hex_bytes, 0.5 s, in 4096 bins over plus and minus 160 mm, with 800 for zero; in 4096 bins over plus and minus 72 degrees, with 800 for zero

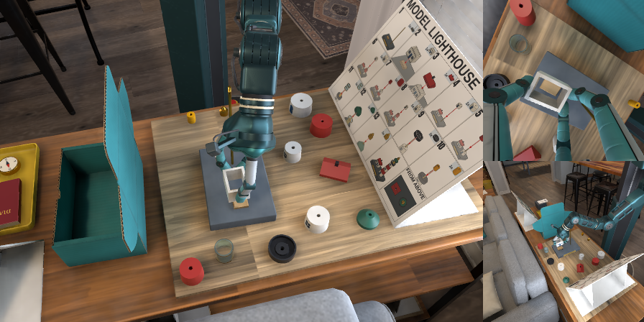R -18 675 483, -26 96 -5, -21 -1 98, 43, tips 0 -61 153, 12 7 153, -13 7 153. Base. Camera 792, 0 80 60, 100 1 0

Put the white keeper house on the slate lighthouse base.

77F8318C67F87FE827CE3800800800800800800800800800800800800
